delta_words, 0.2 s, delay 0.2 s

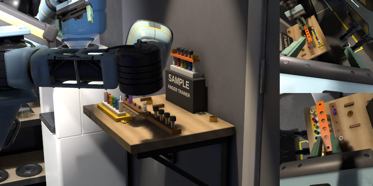R -36 339 1393, -25 79 56, 92 0 40, 23. L -228 183 1614, 14 61 -78, -91 38 14, 110. Camera 443, -1 25 97, 100 2 0

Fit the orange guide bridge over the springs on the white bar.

R left 14 up 1 away 2 close 23 L right 0
